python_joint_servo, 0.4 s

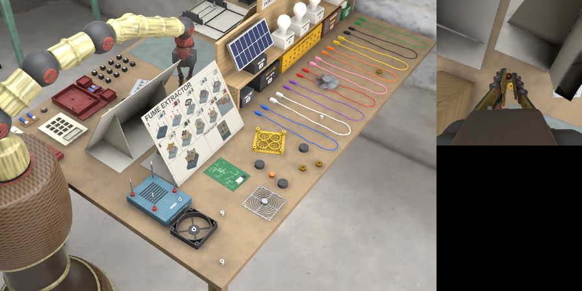R joints -12 67 11 38 -3 69 152, 823 151 880, -8 -7 -99, -66 75 0, 12. Torso joints 278. Base. Camera -102 -1406 2323, 41 58 -70, 82 -58 0
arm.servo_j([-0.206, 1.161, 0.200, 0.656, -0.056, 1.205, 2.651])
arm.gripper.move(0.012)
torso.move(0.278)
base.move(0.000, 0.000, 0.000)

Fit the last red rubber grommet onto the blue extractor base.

arm.servo_j([-0.245, 1.072, 0.178, 0.690, -0.052, 1.289, 2.684])
arm.gripper.move(0.000)
